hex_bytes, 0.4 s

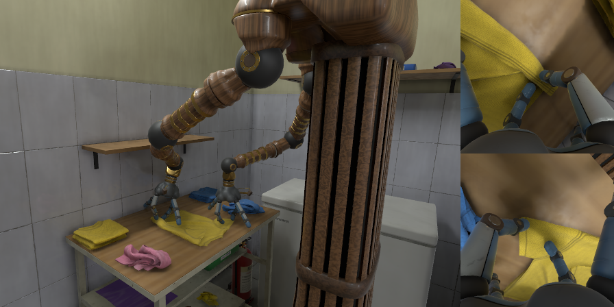R 2 572 1306, 0 100 0, -73 0 -69, 47, tips 0 -33 178, 146 0 157, 0 34 178, -146 0 158. L -339 559 1283, -24 94 -23, -63 -33 -70, 18, tips 0 19 179, 146 0 157, 0 -19 179, -146 0 157. Base. Camera 592, 0 17 98, 100 -3 0

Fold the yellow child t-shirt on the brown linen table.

800800800800800800C198008008008008008008008008008008008007FA83B7FA7077FF806FC38007B1802800800800800849801800800800800800800
